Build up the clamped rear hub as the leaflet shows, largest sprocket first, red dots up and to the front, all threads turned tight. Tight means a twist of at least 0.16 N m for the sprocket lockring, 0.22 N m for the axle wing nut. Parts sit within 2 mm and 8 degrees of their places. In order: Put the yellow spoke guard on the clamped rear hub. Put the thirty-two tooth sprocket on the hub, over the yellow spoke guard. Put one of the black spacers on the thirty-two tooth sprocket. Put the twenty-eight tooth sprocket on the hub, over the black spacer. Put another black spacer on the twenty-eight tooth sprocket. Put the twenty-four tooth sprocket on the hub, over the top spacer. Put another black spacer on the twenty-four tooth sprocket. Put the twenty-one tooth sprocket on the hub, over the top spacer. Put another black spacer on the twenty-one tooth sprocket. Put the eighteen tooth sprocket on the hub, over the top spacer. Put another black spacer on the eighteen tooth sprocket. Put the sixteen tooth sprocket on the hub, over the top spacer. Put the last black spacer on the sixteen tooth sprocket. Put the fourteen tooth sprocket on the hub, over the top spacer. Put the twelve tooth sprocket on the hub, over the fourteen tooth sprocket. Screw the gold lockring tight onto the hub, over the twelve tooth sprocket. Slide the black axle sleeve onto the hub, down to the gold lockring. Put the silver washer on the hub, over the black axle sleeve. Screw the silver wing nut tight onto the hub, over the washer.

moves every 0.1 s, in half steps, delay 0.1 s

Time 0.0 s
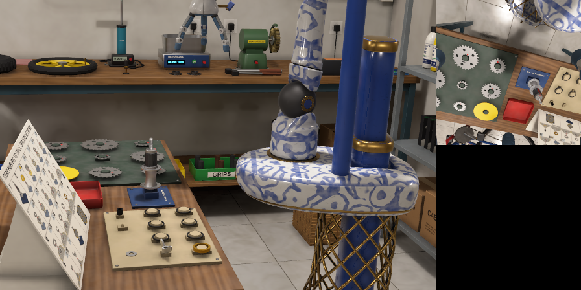C516 R489570753501600500497500400142t500418647i571541647m429541647e568520742

hold
B502497502
B507489507
B515478515
B523468522
B529461527
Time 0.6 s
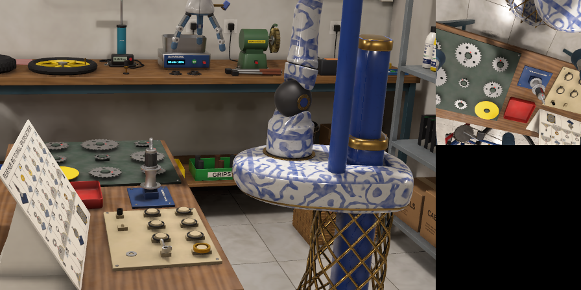C516 R483570758500600500500500400142t500418647i571541647m429541647e563520750

B533454532
B536450534
B538447536
B538448535
B535452533
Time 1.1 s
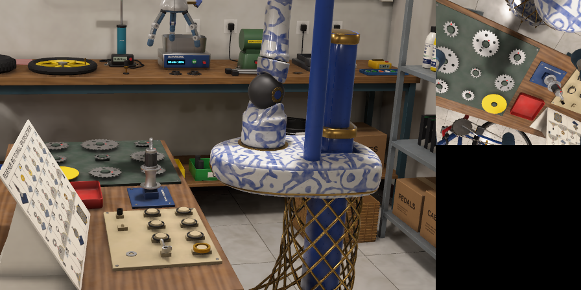C516 R461570772501600500513500401142t500418647i571541647m429541647e541520775

B531457529
B525464525
B518474518
B511485510
hold
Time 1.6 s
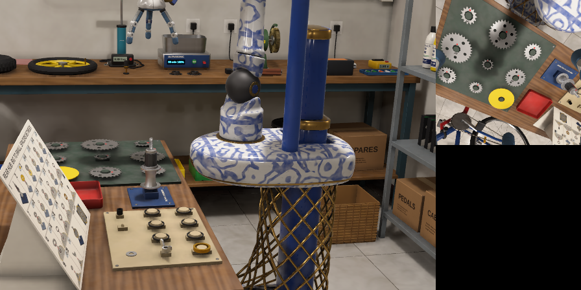C516 R447570780501600500520500402142t500418647i571541647m429541647e526520788

hold
hold
hold
hold
hold
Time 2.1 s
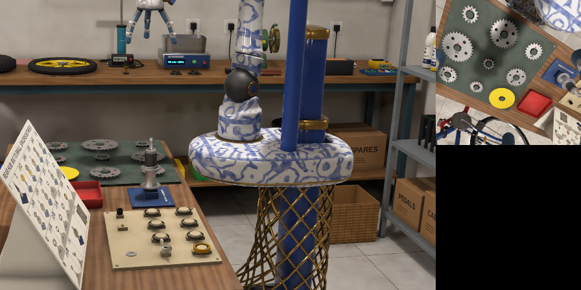C516 R447570779501600500520500402142t500418647i571541647m429541647e526520788

R489516492
R474534482500502500500
R460552470500504500500
R452562465500506500500
R447574460500506500500
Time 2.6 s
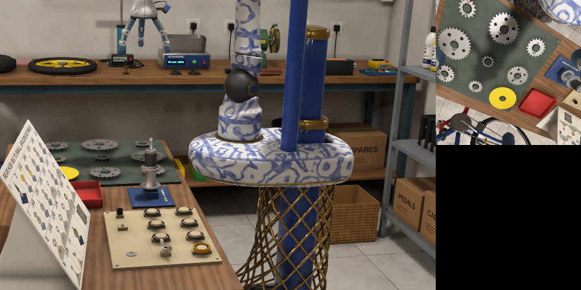C516 R440580774501600500518500402142t500418647i571541647m429541647e520519782

R441580457500506502500
R440580455500506502500
R440582455498508502500
R441582457
R441580457499506504500
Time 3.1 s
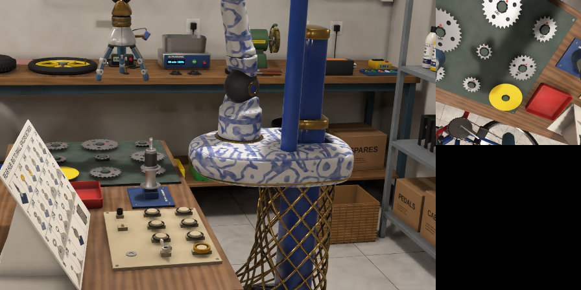C516 R424601763502600500512500401142t500418647i571541647m429541647e503522767

R442580455499506504500
R442580455500508502500
R440582455498506502500
R440582455498506502500
R442582455497506504500e434550450
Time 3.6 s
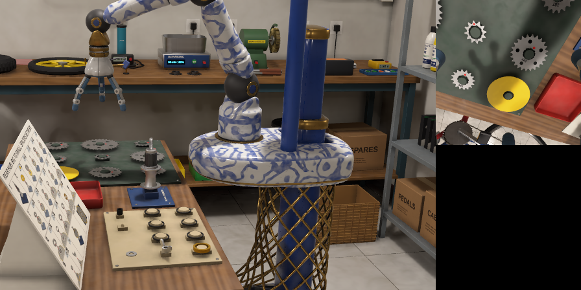C516 R409622752502600500506500400142t500418647i571541647m429541647e484531753

R440582455499508504500
R440580455500508502500
R439580457498508502500
R440582455498506502500
R440580455499506504500
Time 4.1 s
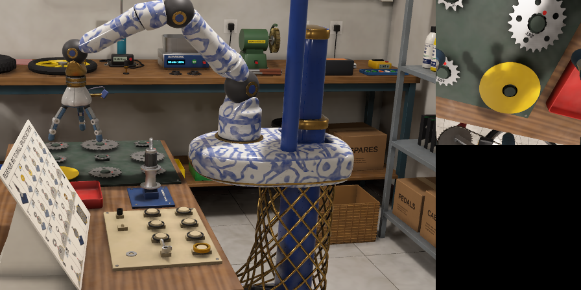C516 R393644740502600500500500400142t500418647i571541647m429541647e467548743

R445572458499506504500
R453560463
R463546473498504502500
R473532480
R485516490
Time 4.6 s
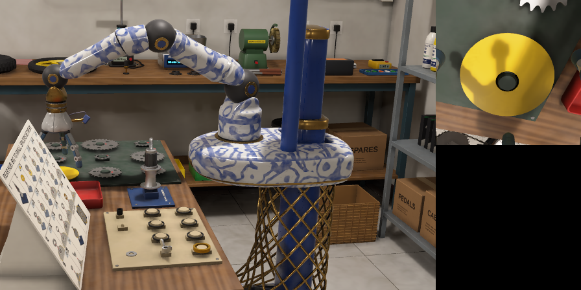C516 R382658732501600501496501400142t500418647i571541647m429541647e456564739

hold
hold
hold
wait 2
R500498500
R498498500
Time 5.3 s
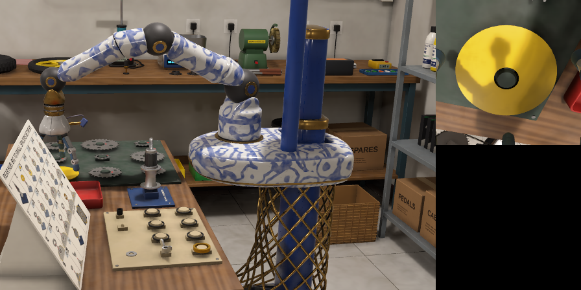C516 R381659732500600500496500400142t500418647i571541647m429541647e456564739

hold
hold
hold
R500514502
R500528502
R500532502502500500500
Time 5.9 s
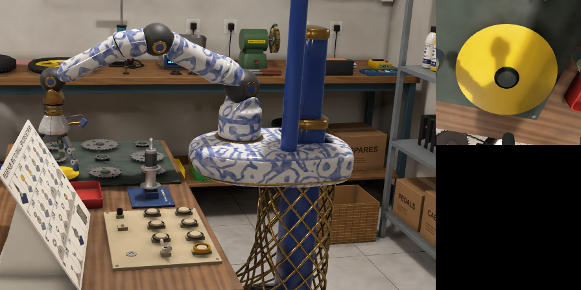C516 R381661732500600500496500400142t500418647i571541647m429541647e455566739

R500528502
R500526502
R500522502e497514492
R500512500
hold
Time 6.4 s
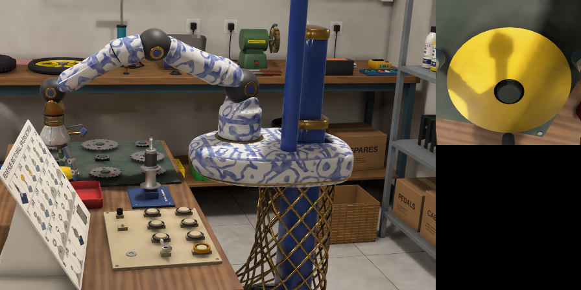C516 R381668732500600501496501400142t500418647i571541647m429541647e454569738

R500500500
hold
Rt500503500i498499500m502499500
Rt500508500i493496500m507496500
Rt500512500i490494500m510494500
Rt500504501i498499501m502499501
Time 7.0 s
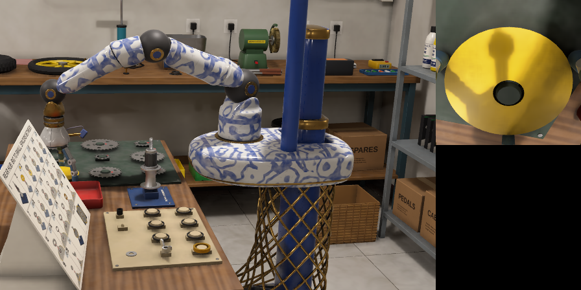C516 R381668732500600501496501400135t500425647i566538647m434538647e454569738

Rt500505502i491495503m509495503
Rt500512503i481489505m519489505
R500498500t500516503i475486504m525486504
R500492500t500516503
R500484500
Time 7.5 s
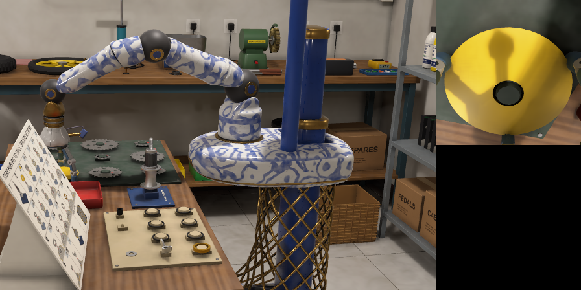C516 R381667732500600501496501400133t500426648i565537648m435537648e454569738

R504476501i477488504
R508470497
R521456491
R534444485
R551436479
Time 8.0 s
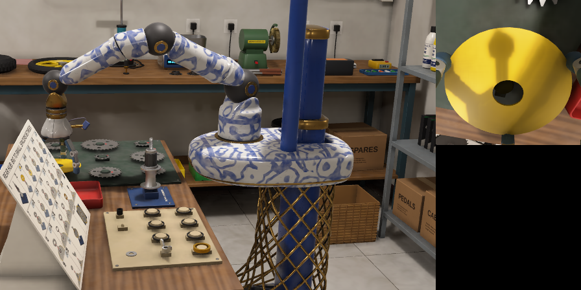C516 R385658730500600501496501400133t500426648i564537648m435537648e459561737

R566432473
R575428468
R577428468
R577430468e575440496
R577430468e575446500
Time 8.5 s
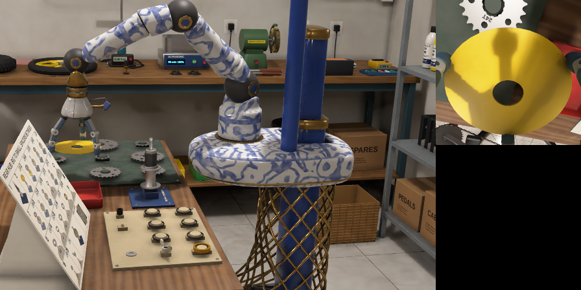C516 R403640723499600500496500400133t500426648i564537648m435537648e477543736

R582430465
R582436465
R586446464
R592456460
R596468461i477489504m524489504
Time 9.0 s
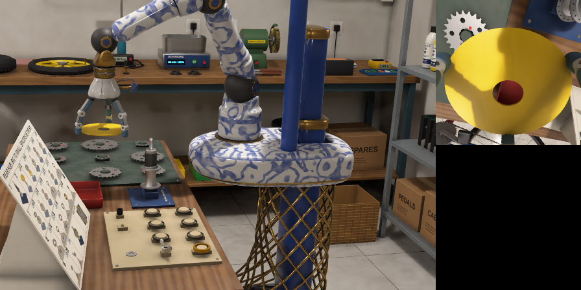C516 R423626714499600500496500400133t500426648i564537648m435537648e493532740

R597478459
R597488459
R592498460
R580504465
R564510473
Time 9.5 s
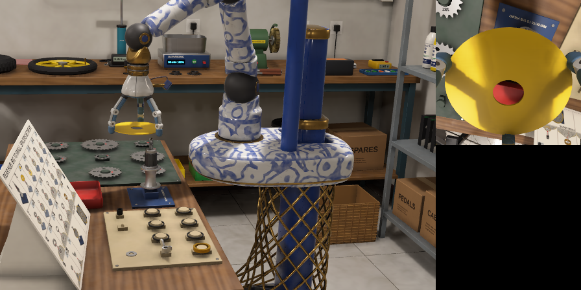C516 R450622703499600500496500400133t500426648i565537648m436537648e508525748

R543524482
R523538491e506506483
R509544495
R502536498498500500500
R500522502
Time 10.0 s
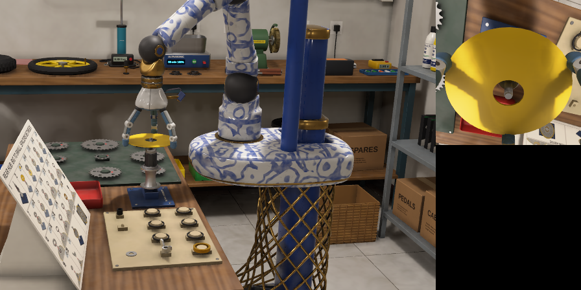C516 R456631700500600500496500400133t500426648i565537648m436537648e510526744

hold
Ri475489504
hold
hold
R500506498
R500512498502500498500
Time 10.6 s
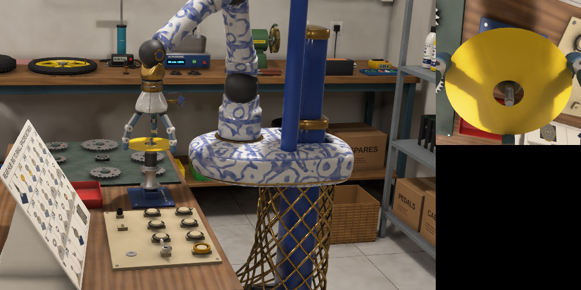C516 R456632701500600500496500400133t500426648i564537648m435537648e509526744

R500514498
R500514500
R500516502
R500516500
R500518500
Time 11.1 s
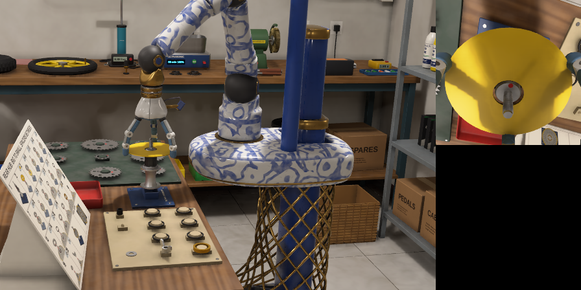C516 R456637700500600501496501400133t500426648i564537648m435537648e508527741

R500522500
R500524500
R500524500
R500522500
R500522500
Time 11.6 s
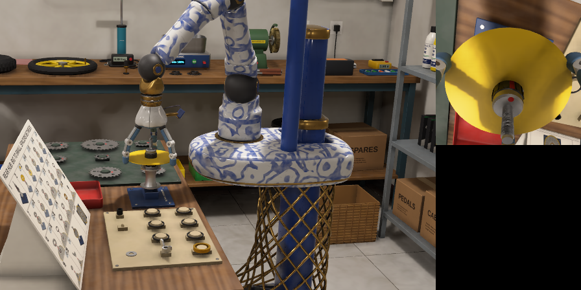C516 R456643700500600501496501400133t500426648i564537648m435537648e507529738

R500522500
R500520500t500511503i482492504m519491504
R500512500t500504501i494497502m506497502
Rt500499500i501500500m499500500
Rt500499500i501500500m499501500
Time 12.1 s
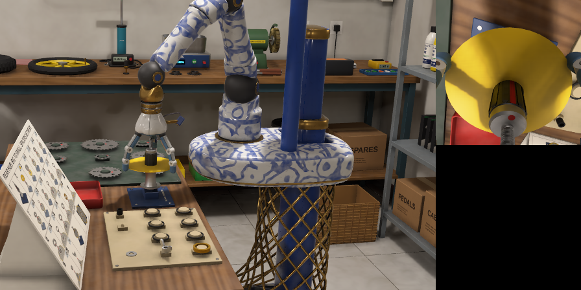C516 R456647700500600501496501400134t500426648i565538648m435538648e505531736

Rt500498500i501501500m499501500
Rt500498500i501501500m499501500
Rt500497500i501501501m498501501
Rt500497500
Rt500497500i502501500m498501500
Rt500498499i502501499m499501499
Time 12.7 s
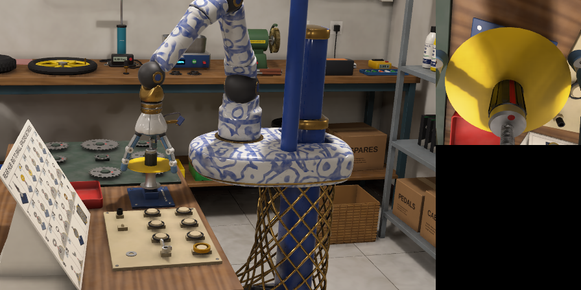C516 R456647700500600501496501400142t500419647i569540648m430540648e505531736

Rt500498499
Ri502501499m499501499
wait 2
R500476500t500504500i498499500m502499500
R500448500t500506501i494496502m506496502
R502424500500498500500t500502500i499499500m501499500
R500416502t500502501i497498501m503498501e521480539
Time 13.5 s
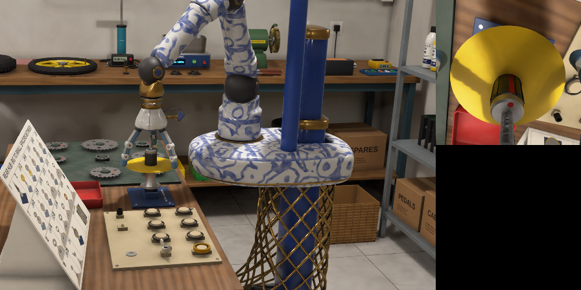C516 R456641700500600501496501400141t500422647i568539648m432539647e507529739

R498420502500498500500t500509502i489494503m511494503e519482535
R497434506t500499500i501501500m499500500
R491454521502496500500t500505501i493496502m507496502
R481474538t500495498i505503497m495503497
R469494560t500503500i498499500m503499500
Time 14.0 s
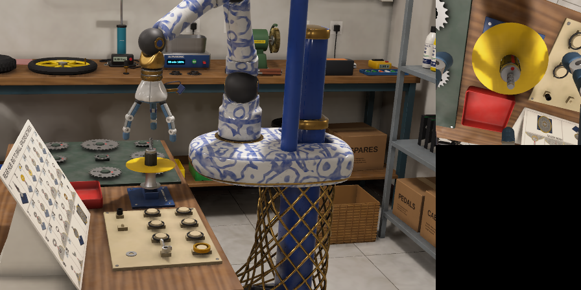C516 R455623703500600501499501400129t500426649i562536650m438535649e510524750

R461510577500498498500t500496498i506503497m494503497
R457524591500496500500i504502498
R454530597500496500500
R454534597500496500500
R452536596
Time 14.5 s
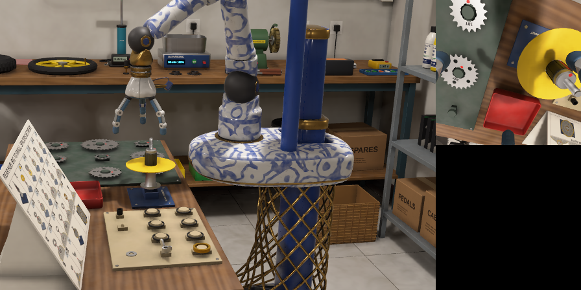C516 R444627725501600500502500400138t500423647i567538647m433538647e506523755

R450536596502496502500
R452536594e465512489
R454538597502496500500
R452536596
R452536598502496502500
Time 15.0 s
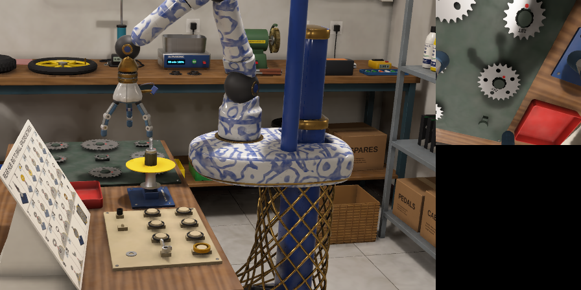C516 R432637750501600500505500400139t500422646i567539647m433538646e495526754

R452536596500496502500
R454538597500496502500
R452538594
R452536594502498502500e433534517
R452536596502496502500e432536523
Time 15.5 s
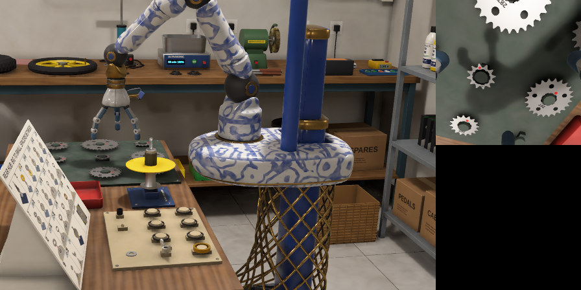C516 R420647775501600500508500400139t500422646i567539647m433538646e478533758

R454536597502496502500e433540533
R454536597500496502500e436542541
R455536593500496502500
R455534591
R461530579502498502500
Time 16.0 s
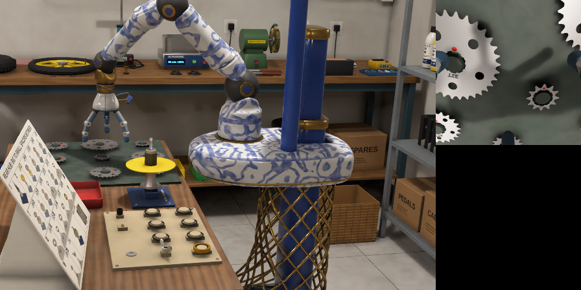C516 R408657800501600500512499401139t500422646i567539647m433538646e461545769

R466524566502498502500
R477516545
R486510528500498502500
R492504513
R497502504
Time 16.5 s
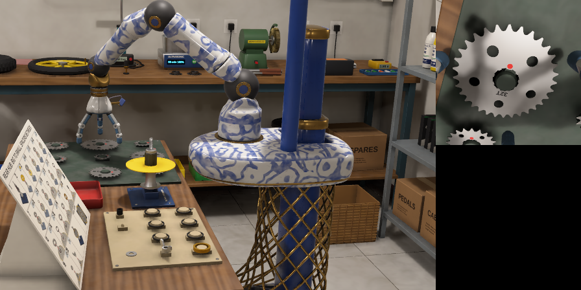C516 R401662813500600500514499401139t500422646i567539647m433538646e455551776

hold
hold
R504508501502502500500
R506518501
R504520499
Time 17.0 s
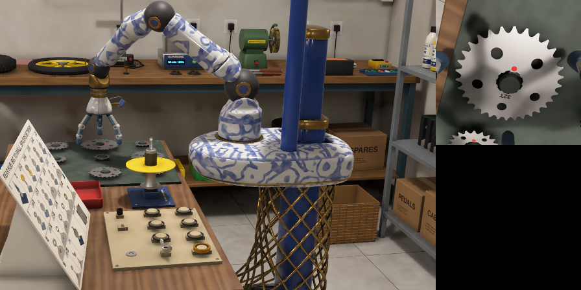C516 R402664814500600501513501401139t500422646i567539647m433538646e454552776

R500516500
R500514500
R500514500
hold
R500502500
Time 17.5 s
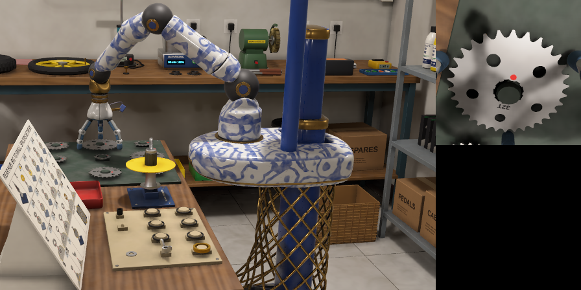C516 R402668814500600501513501401139t500422646i567539647m433538646e453553776

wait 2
Rt500506500i496498500m505498500
hold
Rt500505500i496498500m505498500
Rt500502500i496498500m503498500
Rt500502500
Rt500498500i499499500
Rt500502502i495497502m507496502
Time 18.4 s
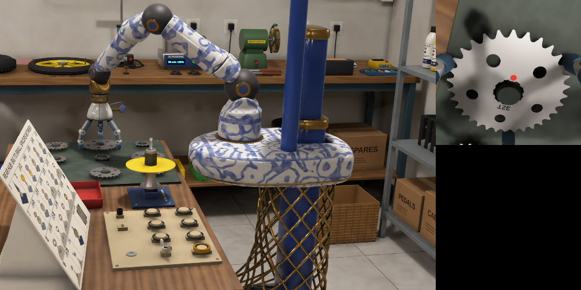C516 R402668814500600501513501401127t500428646i562536646m438536646e453553776

Rt500504502i492496502m509495502
R500496500t500506501i491495501m510495501
R500490500i491495501m509495501
R502480498e506492489
R503472494
R509464479t500506501
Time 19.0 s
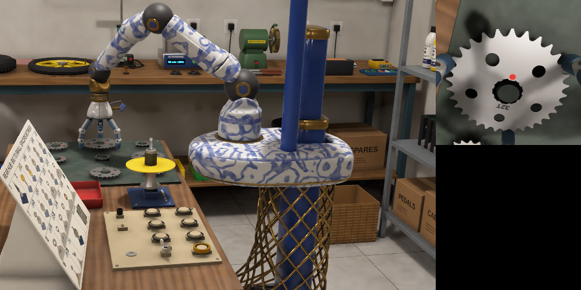C516 R402665813500600501513501401125t500428647i561534647m440534647e454552774

R519458462500502498500
R530456442500504498500
R534460428500504500500
R538462418500504500500
R543462411
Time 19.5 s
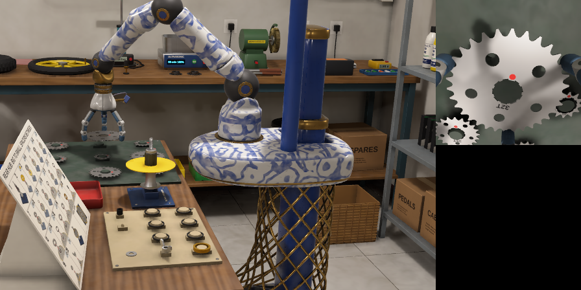C516 R408655800499600501510501401125t500428647i561534647m440534647e466541766

R545462407500502498500e561462454
R546462405498504498500e563464456
R546462403498504498500
R546460403500504498500
R546460405500504498500
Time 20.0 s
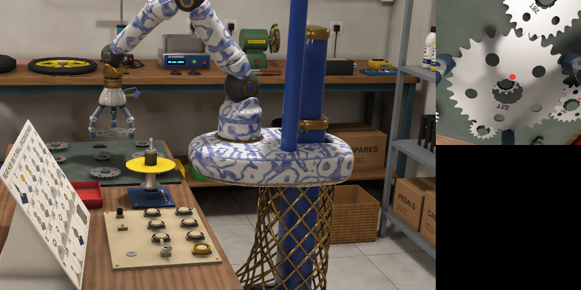C516 R419646778499600501507501400125t500428647i561534647m440534647e479532757

R546462405
R546462405498504498500
R546462405
R546462405498504498500e555484500
R546462405
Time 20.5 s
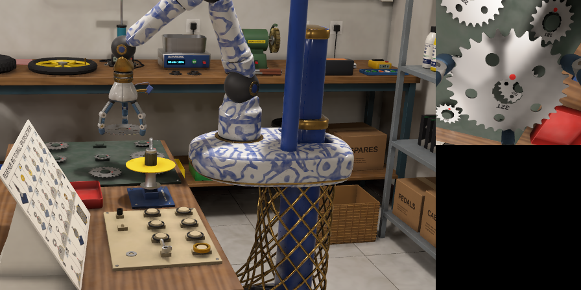C516 R432635751500600501504501400125t500428647i561534647m440534647e499524755

R546462405500504500500
R546460403
R546462405498504498500
R548466404498504498500
R546472403
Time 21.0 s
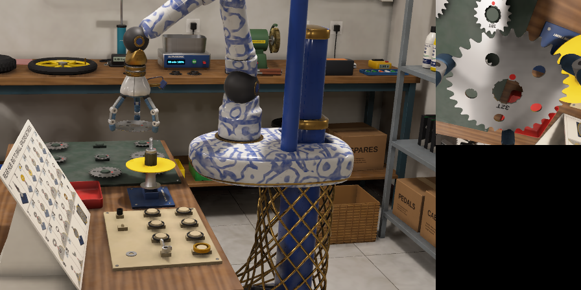C516 R444625726500600501500501400125t500428647i561534647m440534647e508522756

R546478403498502500500
R543488411498504498500
R537496426e511508467
R526512447498502500500
R517532468498502500500
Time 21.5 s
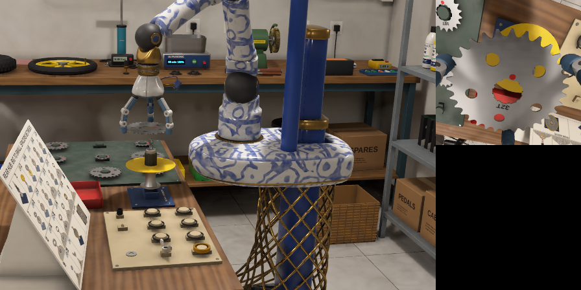C516 R454622703500600501497501400125t500428647i561534647m440534647e511524749

R506542487
R501542496
R500528500
R500514502
R500502500
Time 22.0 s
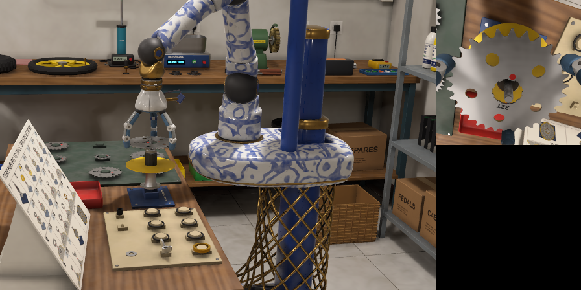C516 R456631700500600501496501400125t500428647i561534647m440534647e509526744

hold
hold
R500504498500502502500
R500508498
R502512498
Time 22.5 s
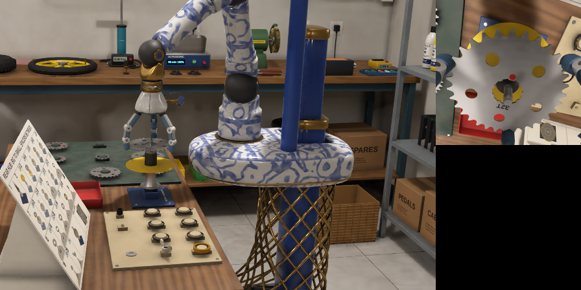C516 R456633700499600500496500400125t500428647i561534647m440534647e509526744

R500512500502500500500
R500512500
R500512500
R500514500
R500516500
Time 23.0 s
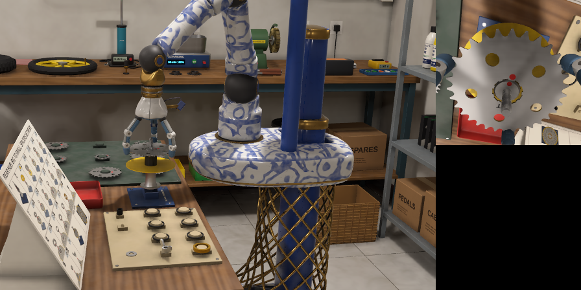C516 R456636700499600501495501400125t500428647i561534647m440534647e509527741

R500518500
R500518502
R500518500
R500518500
R500518500
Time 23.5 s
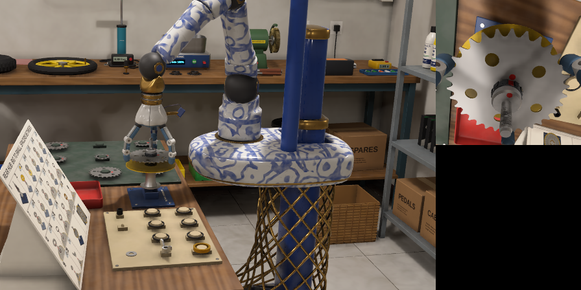C516 R456641700499600501495501400125t500428647i561534647m440534647e507529739

R500518500t500504501i494497501m506497501
R500512500t500501500i498499500m502499500
Rt500499500i501500500m499500500
Rt500499500i501501500m499501500
Rt500498500i502501500m498501500
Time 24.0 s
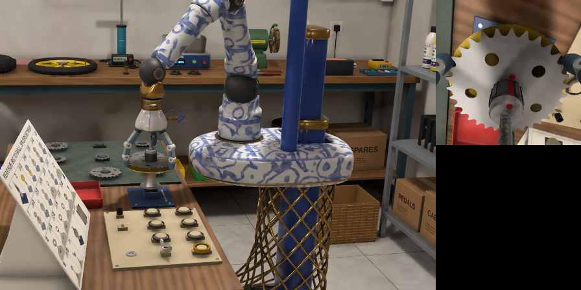C516 R456644700499600501496501400127t500427647i562535646m439535646e507530737

Rt500497500i503502500m496503500
Rt500495500i506504500m494504500
hold
hold
hold
hold
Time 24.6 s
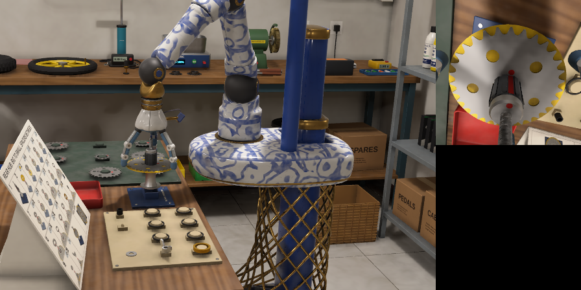C516 R456644700499600501495501400142t500421647i568539646m432539646e507530737

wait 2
R500474502t500503500i497499500m503498500
R500448502t500509500i492496500m508496500
R502428502500496500500t500512500i489494500m511494500
R502422498500494500500t500510500i490494500m511494500e519482535
R503426494500494500500t500507500i490494500m511494500
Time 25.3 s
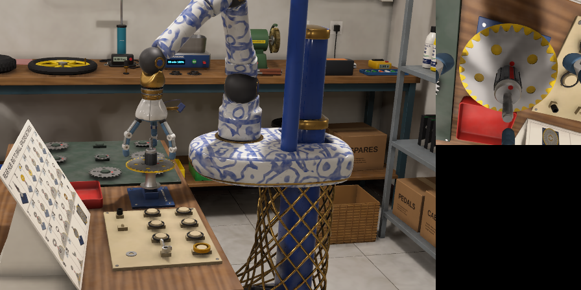C516 R456633700499600501497501400121t500431647i559534647m441534646e510526745

R506440485500494500500t500505500i490494500m511494500
R515466466t500505500i490494500m511494500
R526488445500494498500t500506500i490494500m511494500
R537508426500492498500t500508500i490494500m511494500
R542520415500492500500t500509500i490494500m510494500
